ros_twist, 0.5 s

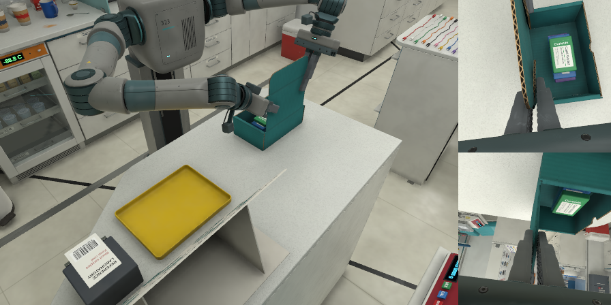R 666 -35 151, -6 81 -58, -100 -7 -1, 8. L 657 105 165, 3 -41 -91, -100 -6 -1, 7. Base. Camera 1212 -675 718, -57 48 -67, 66 75 -2

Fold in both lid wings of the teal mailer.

right_twist: {linear: {x: 0.000, y: 0.000, z: 0.000}, angular: {x: 0.00, y: 0.00, z: 0.00}}
right_gripper: {position: 0.000}
left_twist: {linear: {x: -0.037, y: 0.094, z: 0.052}, angular: {x: 0.02, y: 0.00, z: 0.01}}
left_gripper: {position: 0.055}
cmd_vel: {linear: {x: 0.000, y: 0.000}, angular: {z: 0.000}}
